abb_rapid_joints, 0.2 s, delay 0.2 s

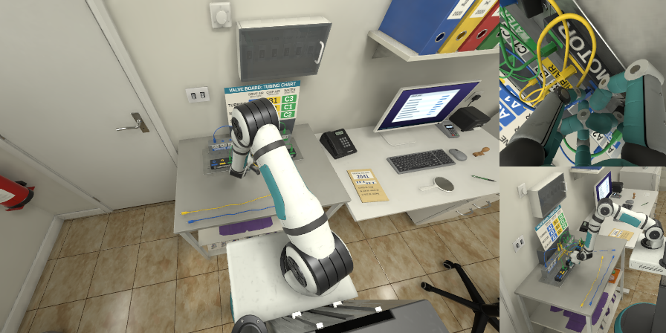R joints -16 55 110 46 -43 -109, 687 58 904, 76 -29 -58, 29 95 -9, 16, tips 0 -6 146, 26 -8 108, 16 21 108, -7 12 146, 20 7 93. Torso joints 795. Base. Camera 14 174 1732, 58 -12 -81, -20 -98 0
MoveAbsJ [-16.5,55.0,110.1,45.7,-43.2,-109.4], vmax, fine, tool0;
g_MoveTo 15.6;
Set_thumb [0.0,-6.2,145.6];
Set_index [25.8,-8.5,108.2];
Set_middle [16.0,21.5,107.8];
Set_ring [-7.3,12.4,146.0];
Set_little [20.5,6.9,92.6];
Set_torso [794.7];
Set_base [0.0,0.0,0.0];

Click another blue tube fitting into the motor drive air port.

MoveAbsJ [-16.4,55.1,109.9,45.7,-43.1,-109.5], vmax, fine, tool0;
g_MoveTo 0.6;
Set_thumb [0.0,10.1,133.1];
Set_index [26.0,-8.2,108.5];
Set_middle [16.1,21.5,107.7];
Set_ring [-0.7,1.2,139.2];
Set_little [19.9,6.5,93.7];
Set_base [0.0,0.1,0.0];
